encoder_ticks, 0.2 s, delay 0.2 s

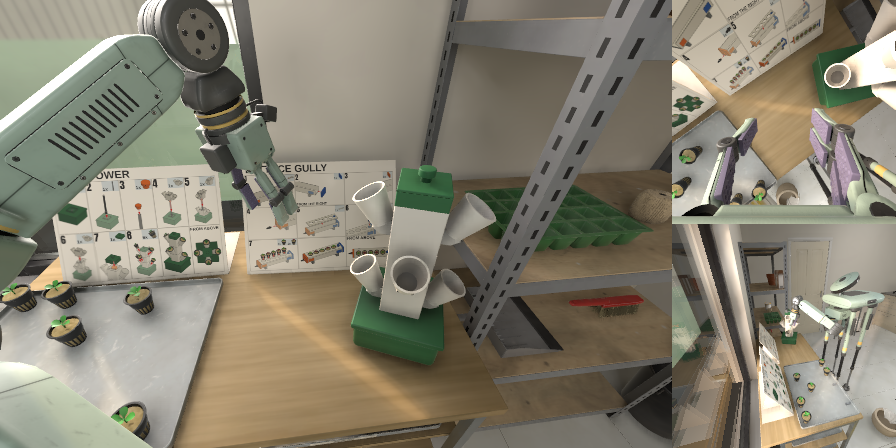R joints -56 108 54 101 61 105 -11, 651 -40 1117, 11 -22 -97, -75 -66 7, 68. Torso joints 618. Base. Head -18 36. Camera 239 -27 1363, 77 -25 -59, -31 -95 0
1415,3275,2665,3202,2737,3239,1920,68,618,0,0,2048,1840,2458

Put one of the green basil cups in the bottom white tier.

1329,3266,2756,3168,2793,3226,1902,68,618,0,0,2048,1841,2458
